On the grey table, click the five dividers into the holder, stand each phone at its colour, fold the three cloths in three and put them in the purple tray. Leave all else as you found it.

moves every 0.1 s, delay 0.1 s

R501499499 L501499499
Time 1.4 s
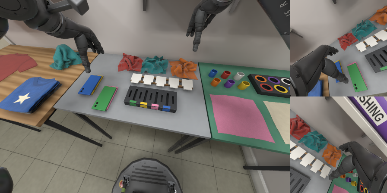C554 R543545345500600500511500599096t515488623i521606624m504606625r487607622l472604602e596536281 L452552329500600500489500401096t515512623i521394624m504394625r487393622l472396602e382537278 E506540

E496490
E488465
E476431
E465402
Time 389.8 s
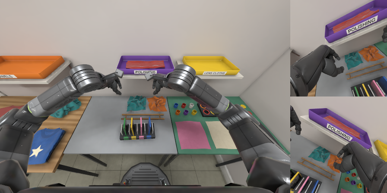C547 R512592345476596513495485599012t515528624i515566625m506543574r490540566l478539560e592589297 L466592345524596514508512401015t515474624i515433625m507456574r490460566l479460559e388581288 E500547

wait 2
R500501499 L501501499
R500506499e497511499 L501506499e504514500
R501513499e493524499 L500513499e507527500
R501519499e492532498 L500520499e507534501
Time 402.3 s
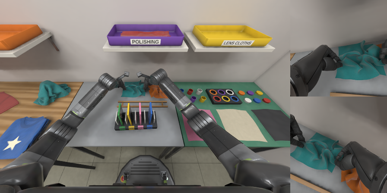C551 R499630375470595499497501600000t516539623i516554624m507545563r490543556l478542551e564605292 L462630374531594511532501405000t515460626i516445626m506455563r490457556l478458551e409605283 E500547

R498475493509502498500 L490475496504510503500
R499474493509502498500 L490474496506509504500e482488498
R500474494508501498500 L491474495507507504500e483489497
R500474495507501498500 L492474495508506504500
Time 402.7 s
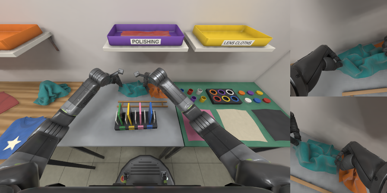C551 R499620373473595513501487599000t516539623i516554624m507545563r490543556l478542551e566605291 L457620373528595513518508402000t515460626i516445626m506455563r490457556l478458551e402601282 E500547

R500474495507501498500 L493474495509506504500
R500475494508500498500 L493474495509506504500
R500475494508500498500 L493473494509505504500
R500476495506500498500 L494475495508505503500
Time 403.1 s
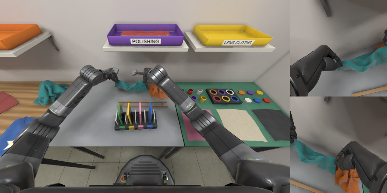C551 R499609371476594524501476597000t516539623i516554624m507545563r490543556l478542551e567604292 L453609371524594523509521403000t515460626i516446626m506455563r490457556l478458551e396597280 E500547

R500478496506500498500 L494479496507505503500
R500483496505500499500 L495483496506504503500
R500487497504501499500 L497487496505502502500
R501492498 L499492498
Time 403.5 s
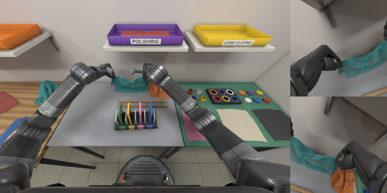C551 R498600370479592532501467594000t516539623i516554624m507545563r490543556l478542551e567603293 L450600370521593531501532405000t515460626i516446626m506455563r490457556l478458551e391594277 E500547

hold
hold
hold
hold
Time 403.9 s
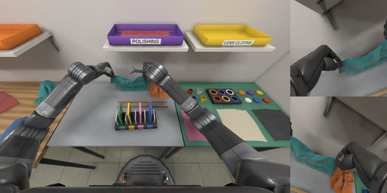C551 R498598370480592534501466594000t516539623i516554624m507545563r490543556l478542551e567602294 L449599370521592533500534406000t515460626i516446626m506455563r490457556l478458551e390594277 E500547

hold
L502499499
hold
hold
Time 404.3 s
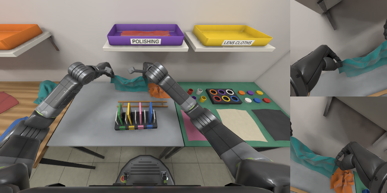C551 R498599370480592534501466594000t516539623i516554624m507545563r490543556l478542551e567602294 L450599370521592533500534406000t515460626i516446626m506455563r490457556l478458551e390594277 E500547

hold
hold
hold
hold
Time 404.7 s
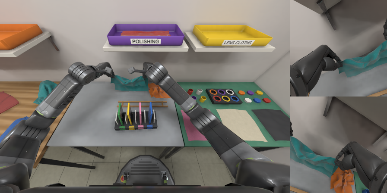C551 R498599370480592534501466594000t516539623i516554624m507545563r490543556l478542551e567602294 L450599370521592533500534406000t515460626i516446626m506455563r490457556l478458551e390594277 E500547

hold
hold
hold
hold
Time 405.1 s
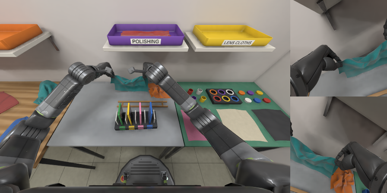C551 R498599370480592534501466594000t516539623i516554624m507545563r490543556l478542551e567602294 L450599370521592533500534406000t515460626i516446626m506455563r490457556l478458551e390594277 E500547

Re503497501
Re511488506
Re520478511
R501499499e523471514
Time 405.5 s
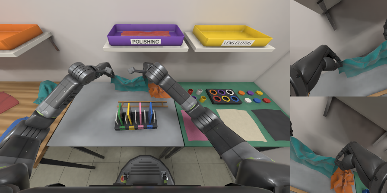C551 R498599370480592534501465594000t516539623i516554624m507545563r490543556l478542551e569601295 L450599370521592533500534406000t515460626i516446626m506455563r490457556l478458551e391594277 E500547

Re522468513
Re520467512
Re517466511 L501498498
Re514465510
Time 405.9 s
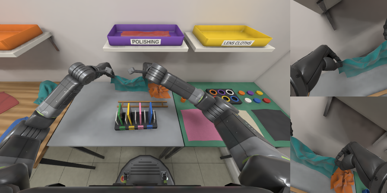C551 R498599370480592534501465594000t516539623i516554624m507545563r490543556l478542551e578587300 L450599370521592533500534406000t515460626i516446626m506455563r490457556l478458551e390594277 E500547

Re512464509
Re510463508
Re506468506
hold
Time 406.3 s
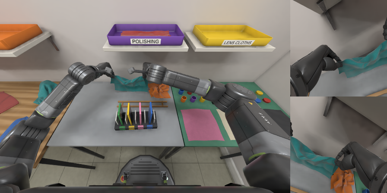C551 R498599370480592534501465594000t516539623i516554624m507545563r490543556l478542551e583572304 L450599370521592533500534406000t515460626i516446626m506455563r490457556l478458551e390594277 E500547

R501499499
hold
hold
hold
B500502500
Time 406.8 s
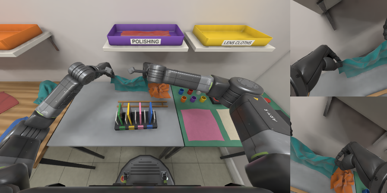C551 R498599370480592534501466594000t516539623i516554624m507545563r490543556l478542551e584568305 L450599370521592533500534406000t515460626i516446626m506455563r490457556l478458551e390594277 E500547

B500510500
B499522500
B499535501
B499545501
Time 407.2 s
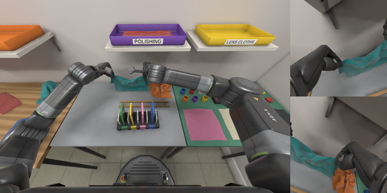C551 R498599370479592534501466594000t516539623i516554624m507545563r490543556l478542551e583568305 L449598370520592533500534406000t515460626i516446626m506455563r490457556l478458551e390594277 E500547

B499552501
L499500500500501500500 B499556500
B498556501
L502498499 B498552501
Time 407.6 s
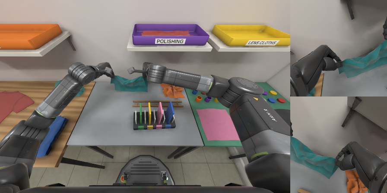C551 R498599370480592534501466594000t516539623i516554624m507545563r490543556l478542551e587568305 L450599370521592533499534406000t515460626i516446626m506455563r490457556l478458551e394594277 E500547

B499545501
B499536500
B499525500
B500512500
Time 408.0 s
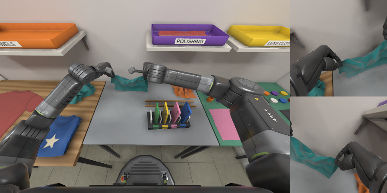C551 R499599370480592534501466594000t516539623i516554624m507545563r490543556l478542551e586568305 L451599370521592533499534406000t515460626i516446626m506455563r490457556l478458551e392594277 E500547

B496506500
B484509500
B471518500
B461526500
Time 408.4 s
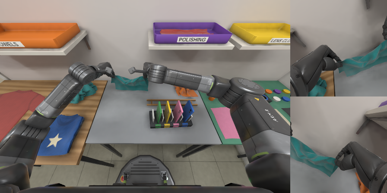C552 R498599369479592533501466594000t516539623i516554624m507545563r490543556l478542551e582567302 L449599368520592532499533406000t515460626i516446626m506455563r490457556l478458551e388594274 E500547

B456530500
B456530500
B463525499
B474518499
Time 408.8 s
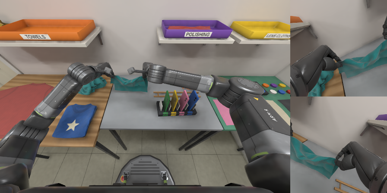C551 R499598370480592534501465594000t516539623i516554624m507545563r490543556l478542551e585568307 L450598370521592534499534406000t515460626i516446626m506455563r490457556l478458551e392594279 E500547

B487509500
hold
hold
hold
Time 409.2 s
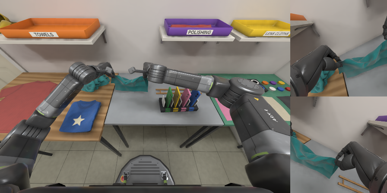C551 R499599370480592534501465594000t516539623i516554624m507545563r490543556l478542551e584568305 L450599370521592533499534406000t515460626i516446626m506455563r490457556l478458551e391594278 E500547

hold
hold
hold
hold
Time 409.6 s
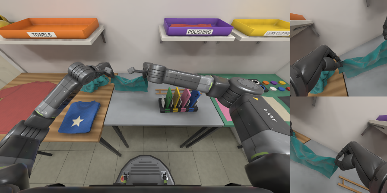C551 R498599370480592534501465594000t516539623i516554624m507545563r490543556l478542551e584568305 L450598370521592533499534406000t515460626i516446626m506455563r490457556l478458551e390594277 E500547

hold
hold
hold
hold
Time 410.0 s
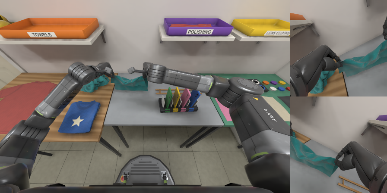C551 R498599370480592534501466594000t516539623i516554624m507545563r490543556l478542551e583568305 L450599370521592533499534406000t515460626i516446626m506455563r490457556l478458551e390594277 E500547

hold
hold
R502499501 L502499501 B499501500
R502499502 L502499502 B498501500
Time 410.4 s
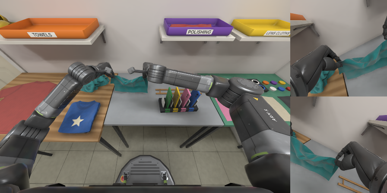C551 R498599370480592534501466594000t516539623i516554624m507545563r490543556l478542551e584568305 L450599370521592533499534406000t515460626i516446626m506455563r490457556l478458551e390594277 E500547

B498501500
R501498499 L501498499
R502498500 L502498500 B499501500
R503499502 L502499502 B498501500
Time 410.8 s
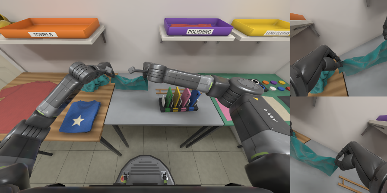C551 R499599371480592534501466594000t516539623i516554624m507545563r490543556l478542551e584568305 L450599371521592533499534406000t515460626i516446626m506455563r490457556l478458551e391594278 E500547

R503499502 L502499502 B497502500
R502499501 L503498501 B497502500
R503498502 L503498502 B496502500
R504499504 L503499504 B495503500
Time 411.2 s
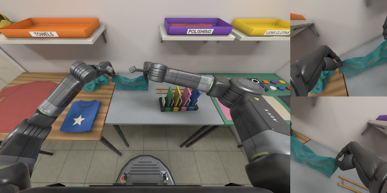C551 R499599372480592534501466594000t516539623i516554624m507545563r490543556l478542551e584568305 L451599372521592533499534406000t515460626i516446626m506455563r490457556l478458551e392594279 E500547

R505499505 L505499505 B494503500
R504499505 L504498505 B494503500
R504498506 L504498506 B494504500
R505498507 L505499507 B493505500
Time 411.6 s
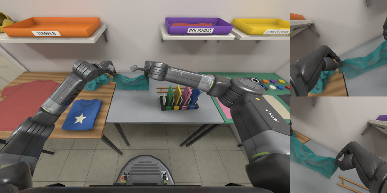C551 R501599374480592534501466594000t516539623i516554624m507545563r490543556l478542551e585568305 L452599374521592533499534406000t515460626i516446626m506455563r490457556l478458551e394594281 E500547

R505499507 L505499507 B492505500
R505499507 L505499507 B492505500
R506498507 L506498507 B491505500
R507499508 L506499508 B491505500
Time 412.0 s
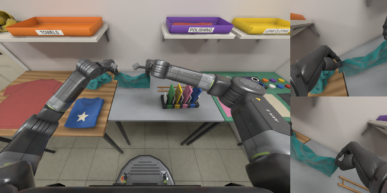C551 R503599378480592534501466594000t516539623i516554624m507545563r490543556l478542551e585567305 L454599378521592533499534406000t515460626i516446626m506455563r490457556l478458551e397594284 E500547

R507499508 L506498508 B491505500
R506499508 L507498508 B491505500
R506499509 L506498508 B491505500
R506498508 L506499508 B491505500
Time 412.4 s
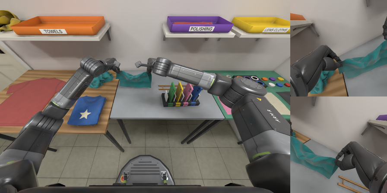C551 R505599382480592534501466594000t516539623i516554624m507545563r490543556l478542551e585567305 L457599382521592533499534406000t515460626i516446626m506455563r490457556l478458551e400594287 E500547

R506498508e500496501 L506499508 B491506500
R505499508e500496501 L506499508 B491506500
R505499508 L505498508 B491505500
R505499507 L506499508 B491505500
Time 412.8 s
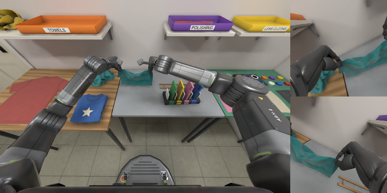C551 R508599386480592534501466594000t516539623i516554624m507545563r490543556l478542551e586566305 L459599386521592533499534406000t515460626i516446626m506455563r490457556l478458551e403593289 E500547

R506498507 L506498507 B492505500
R506498507 L505498506 B492504500
R505499507 L504499507 B493504500
R505499506 L505499506 B493504500
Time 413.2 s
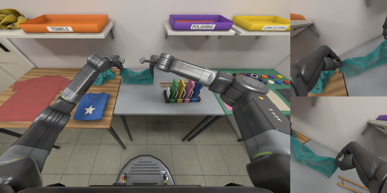C551 R510598389480592534501466594000t516539623i516554624m507545563r490543556l478542551e586566305 L461599389521592533499534406000t515460626i516446626m506455563r490457556l478458551e406592292 E500547

R504499505 L504498505 B494504500
R503498504 L503498504 B494503500
R503498504 L503498504 B495503500
R503499503 L503499503 B496503500
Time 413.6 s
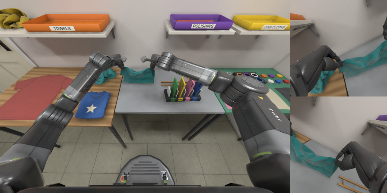C551 R511598392480592534501466594000t516539623i516554624m507545563r490543556l478542551e585566305 L463598392521592533499534406000t515460626i516446626m506455563r490457556l478458551e409592293 E500547

R503499503 L503499503 B496502500
R502499502 L502500502 B497502500
R502498501 L502499501 B498501500
hold
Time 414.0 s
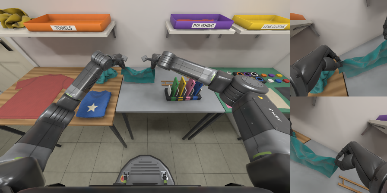C551 R512598393480592534501466594000t516539623i516554624m507545563r490543556l478542551e585565305 L464598393521592533499534406000t515460626i516446626m506455563r490457556l478458551e410591294 E500547

hold
hold
L501498499
hold
hold
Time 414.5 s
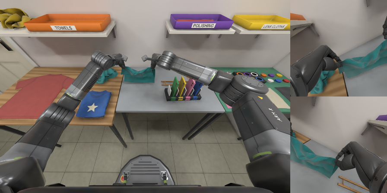C551 R512598393480592534501466594000t516539623i516554624m507545563r490543556l478542551e585565304 L464598393521592533499534406000t515460626i516446626m506455563r490457556l478458551e410591294 E500547

hold
hold
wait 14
R502499499 L502499499 B500501500
R504499498 L504499499 B500503500
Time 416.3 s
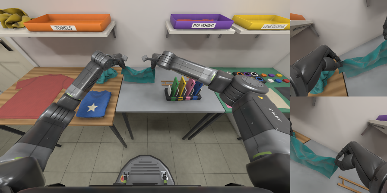C551 R512598393480592534501466594000t516539623i516554624m507545563r490543556l478542551e585565304 L464598393521592533499534406000t515460626i516446626m506455563r490457556l478458551e410591294 E500547

R507499498 L507499498 B501506500
R509498498 L509498498 B501509500
R511499498 L511499498 B501512501
R512499497 L513499498 B501513501
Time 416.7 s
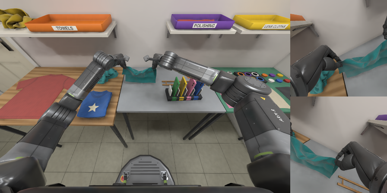C551 R515598393479592534501466594000t516539623i516554624m507545563r490543556l478542551e586566304 L466598393521592533499534406000t515460626i516446626m506455563r490457556l478458551e411591295 E500547

R514499497 L514498497 B502514501
R515499498 L514498497 B502514500
R515499498 L515498498 B501514500
R513499497 L513499498 B501512500
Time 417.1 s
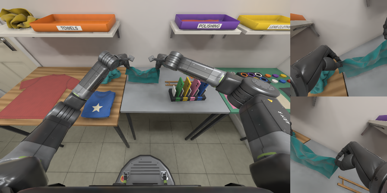C551 R521598393480592534501465594000t516539623i516554624m507545563r490543556l478542551e592566301 L472598392521592533499534406000t515460626i516446626m506455563r490457556l478458551e415592296 E500547

R511498497 L511498497 B501510501
R509498498 L509499498 B501508501
R506499499 L507499499 B501506500
R503499499
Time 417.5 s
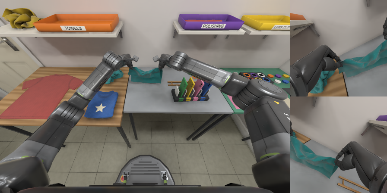C551 R526598392480592534501466594000t516539623i516554624m507545563r490543556l478542551e595566299 L477598392521592533499534406000t515460626i516446626m506455563r490457556l478458551e419592297 E500547

hold
hold
hold
hold
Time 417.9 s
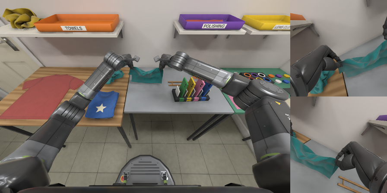C551 R526598392480592534501466594000t516539623i516554624m507545563r490543556l478542551e595566299 L478598392521592533499534406000t515460626i516446626m506455563r490457556l478458551e419592297 E500547

hold
hold
B494500500
B480500499
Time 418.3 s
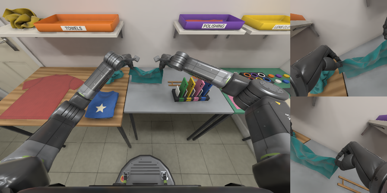C551 R526598392480592534501466594000t516539623i516554624m507545563r490543556l478542551e595566299 L478598392521592533499534406000t515460626i516446626m506455563r490457556l478458551e419592298 E500547

B465500498
B457500498
B460499499
B472499499
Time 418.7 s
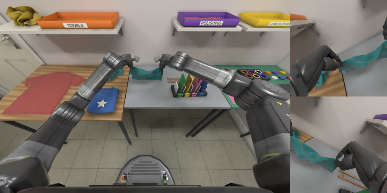C551 R526598391480592534501465594000t516539623i516554624m507545563r490543556l478542551e596566298 L478598391521592533499534406000t515460626i516446626m506455563r490457556l478458551e418592296 E500547

hold
hold
hold
hold
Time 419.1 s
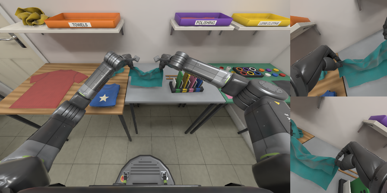C551 R527599393480592534501466594000t516539623i516554624m507545563r490543556l478542551e595566300 L478599393521592533499534406000t515460626i516446626m506455563r490457556l478458551e419592298 E500547

hold
hold
hold
hold
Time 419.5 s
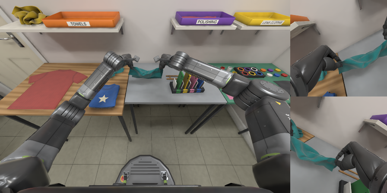C551 R526598392480592534501465594000t516539623i516554624m507545563r490543556l478542551e596566299 L478598392521592533499534406000t515460626i516446626m506455563r490457556l478458551e419592298 E500547

hold
hold
hold
hold
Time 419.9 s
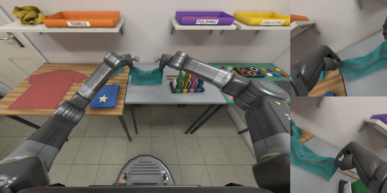C551 R526598392480592534501466594000t516539623i516554624m507545563r490543556l478542551e595566299 L478598392521592533499534406000t515460626i516446626m506455563r490457556l478458551e419592297 E500547

hold
R501498494 L499499494
R501498488499500500500 L499498487499500500500
R502498481498500500500 L498497481498500501500
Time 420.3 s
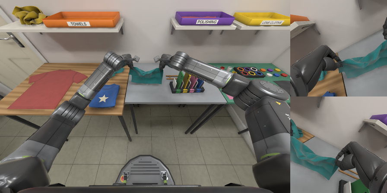C551 R527598391480592534501466594000t516539623i516554624m507545563r490543556l478542551e596566299 L478598391521592533499534406000t515460626i516446626m506455563r490457556l478458551e419593297 E500547

R502497476497500500500 L498497477497500501500
R502497473497500500500 L498497473497500501500
R502497471497500500500 L498497471497499501500
R503497470496500500500e514495491 L498497470497499501500
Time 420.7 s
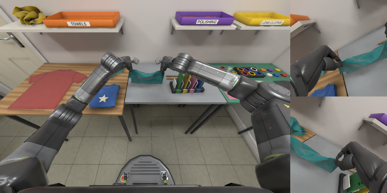C551 R527598382479593531501469595000t516539623i516554624m507545563r490543556l478542551e601566296 L477598382520593530499531405000t515460626i516446626m506455563r490457556l478458551e415595295 E500547

R502497470496499500500 L498497470496500501500
R502497470496499500500 L498497470496500501500
R502498470496500500500 L498498470496500501500
R501499470496500500500 L499499470495500501500
